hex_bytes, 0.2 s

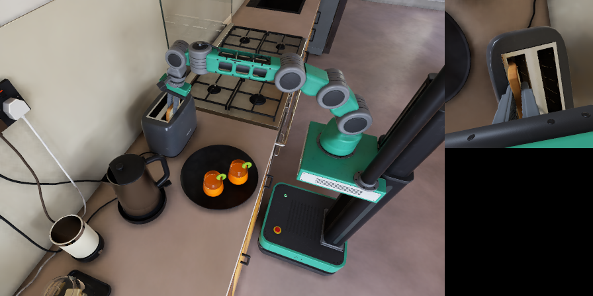R -209 703 791, -24 97 7, -91 -25 33, 11. Camera 913, 0 77 64, 100 0 0

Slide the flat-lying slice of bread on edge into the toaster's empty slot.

800800800800800800B9D
